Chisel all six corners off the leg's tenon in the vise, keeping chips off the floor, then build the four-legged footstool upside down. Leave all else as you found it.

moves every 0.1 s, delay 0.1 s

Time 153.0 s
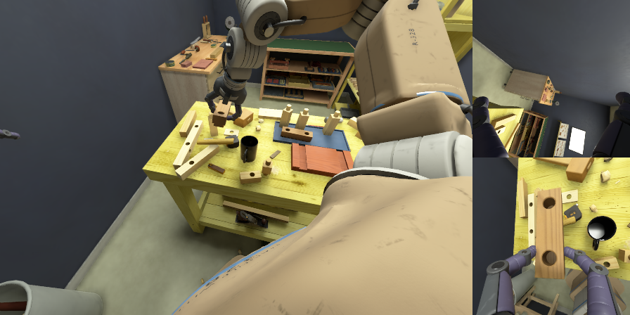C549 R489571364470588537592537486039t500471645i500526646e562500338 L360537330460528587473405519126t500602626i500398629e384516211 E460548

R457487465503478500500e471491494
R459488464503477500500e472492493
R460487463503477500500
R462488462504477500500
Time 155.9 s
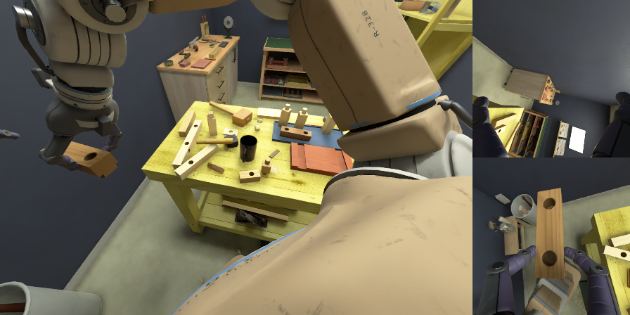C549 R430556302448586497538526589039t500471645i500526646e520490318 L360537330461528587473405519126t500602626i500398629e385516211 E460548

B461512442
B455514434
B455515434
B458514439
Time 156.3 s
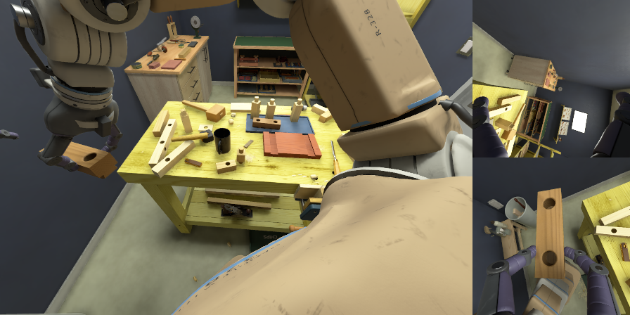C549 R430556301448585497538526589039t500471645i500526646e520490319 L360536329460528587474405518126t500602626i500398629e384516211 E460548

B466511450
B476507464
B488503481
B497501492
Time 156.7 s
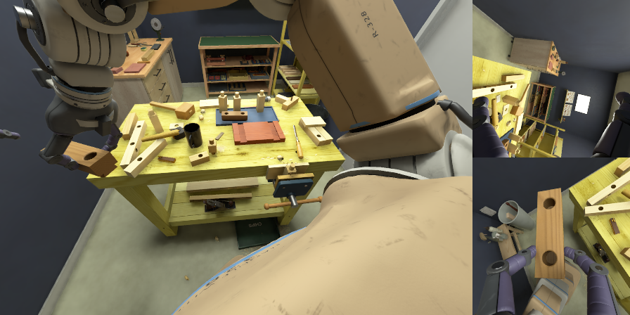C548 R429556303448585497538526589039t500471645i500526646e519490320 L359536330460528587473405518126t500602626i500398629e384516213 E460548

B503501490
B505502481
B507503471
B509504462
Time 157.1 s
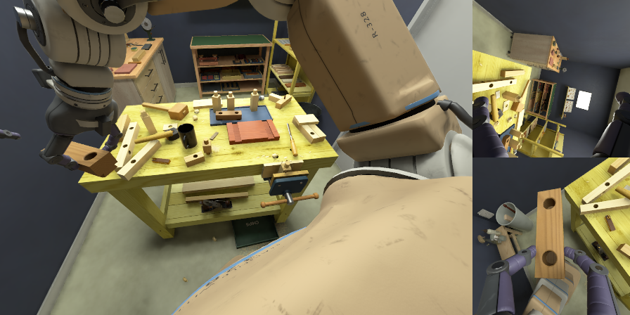C549 R429556302448586497538526589039t500471645i500526646e520490319 L359537330460528587473405519126t500602626i500398629e385516212 E460548

B511504453
B513505445
B515505438
B516506432
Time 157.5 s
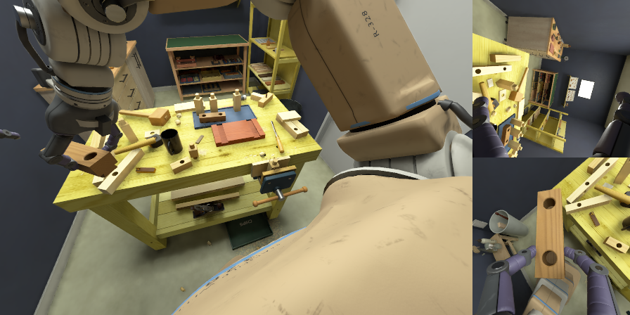C549 R429556302448585497538526589039t500471645i500526646e520490320 L359537330460528587473405518126t500602626i500398629e384516212 E460548

B518506426
B518507423
B519507421
B519507417
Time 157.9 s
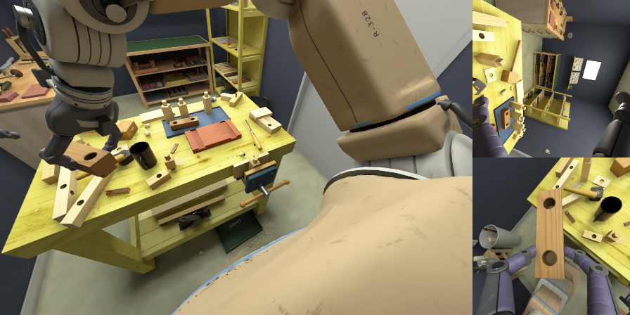C549 R430556302448585497538526589039t500471645i500526646e520490319 L360537330460528587473405519126t500602626i500398629e385516212 E460548

B519506419
B519506419
B519506420
R502498499 B519507421
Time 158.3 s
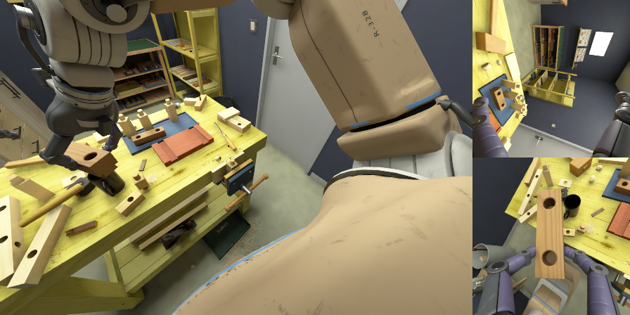C549 R430556302448585497538526589039t500471645i500526646e520490319 L360537330460528587473405519126t500602626i500398629e385516212 E460548

B517507427
B516506432
B515505438
B513505444
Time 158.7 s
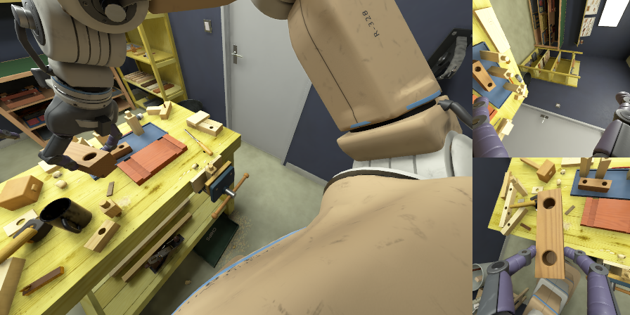C549 R430556302448585497538526589039t500471645i500526646e520490319 L360537330460528587473405519126t500602626i500398629e385516212 E460548

B511504452
B509503460
B507503470
B505502479
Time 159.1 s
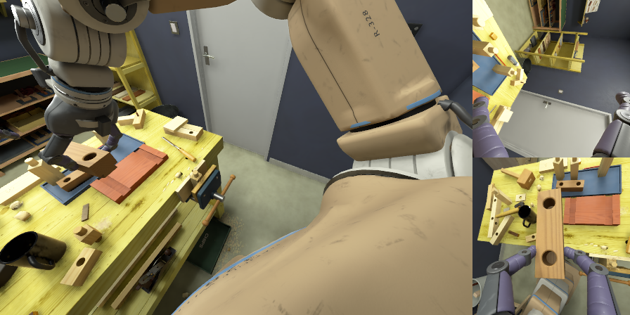C549 R430556302448585497538526589039t500471645i500526646e520490319 L360537330460528587473405519126t500602626i500398629e385516211 E460548

B503501489
hold
hold
hold
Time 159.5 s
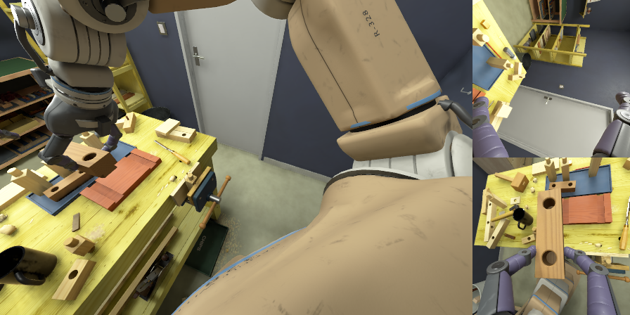C549 R430556302448585497538526589039t500471645i500526646e520490319 L360537330460528587473405518126t500602626i500398629e384516211 E460548

R502500500 L502500500
R502505500e497511502 L502505500e499515504
R502512500e497520504 L502513500e498526504
R502519500e497526504 L501520499e498533503
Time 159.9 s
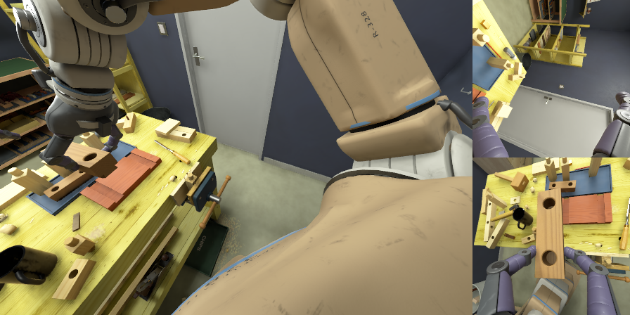C549 R430556302448585497538526589039t500471645i500526646e519491320 L360537330461528587473405518126t500602626i500398629e384517212 E460548

R501524500e496529505 L502523500e498535503
R502524499e496529504 L502524499e498534503
R502521500e497526503 L502521499e499530503
R502520500e498525503 L503520499e499528503
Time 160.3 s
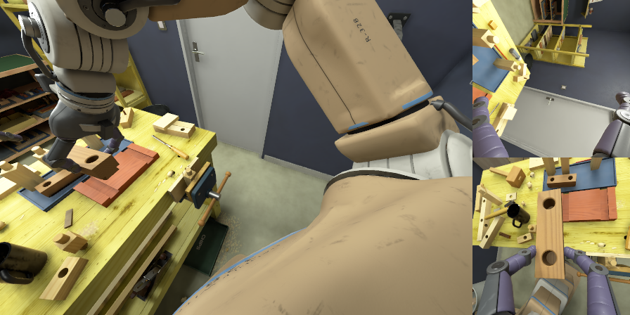C549 R430558302448586497538526589039t500471645i500526646e519493321 L360538330460528587473405519126t500602626i500398629e383522212 E460548

R502518500e498524502 L502519500e500526504
R502520500e498525502 L502520500e500528504
R502521500e497527503 L502521500e500529504
R502519499e497525503 L502519500e500528504
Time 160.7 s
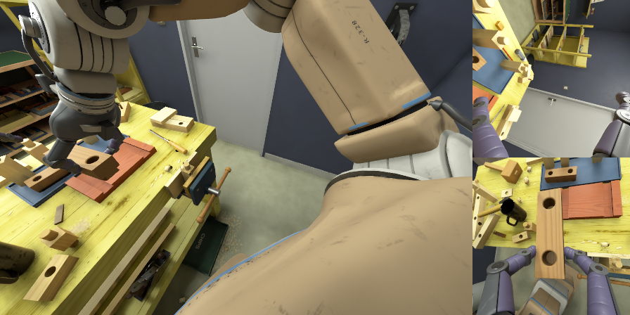C549 R430558301448585497538526589039t500471645i500526646e519494322 L360539329460528587473405519126t500602626i500398629e383525212 E460548

R502518499e498523502 L502518499e500526503
R502518499t500527491i500460480e498524502 L502517499e500526503
R502516500e498525502 L502516499e500527504
R502510500e498520501 L502510500e500523505
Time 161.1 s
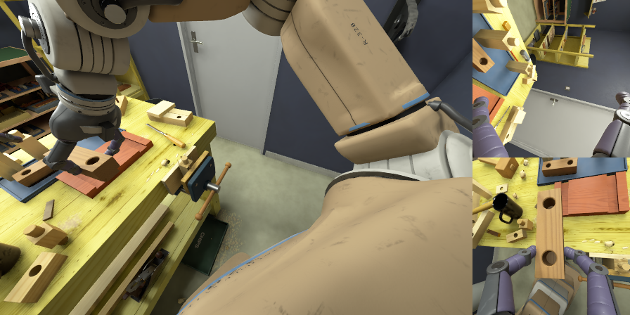C549 R431558301448585497538526589039t500471645i500526646e518495322 L361538329460528587473405518126t500602626i500398629e382527212 E460548

Re498511501 Le501513504
hold
hold
hold
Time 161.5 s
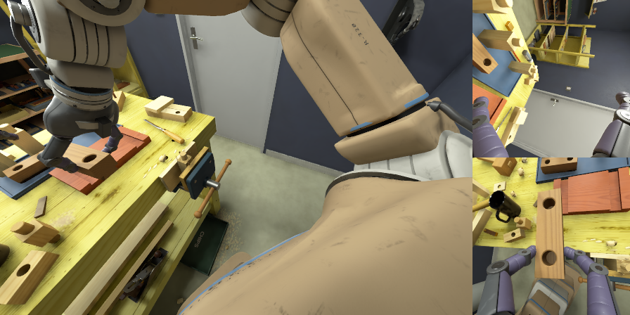C549 R431556300448585497538526589039t500471645i500526646e518495322 L361536328460528587473405518126t500602626i500398629e383528212 E460548

hold
R503503500 L501510508
R506508500 L500521518
R508512501501500501500 L499532527499500500500
